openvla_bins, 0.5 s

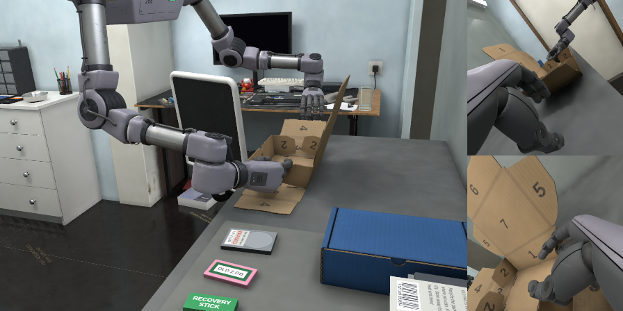R 113 18 1064, 35 -17 92, 93 19 -32, 21, tips 18 20 124, 23 70 125, 5 44 66, -12 41 58, -27 39 53. L 254 -121 1440, -7 98 -16, 21 17 96, 58, tips 15 -10 125, 24 -83 126, 5 -83 125, -14 -84 122, -36 -84 109. Base. Camera 1297, -5 -94 -34

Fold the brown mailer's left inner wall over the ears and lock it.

128 131 129 128 128 128 35 127 130 128 127 126 129 128 128 128 128 129 128 128 129 127 123 140 118 116 129 130 154 128 128 128 128 128 128 128 128 128 128 128 128 128 128 128 128 128 128
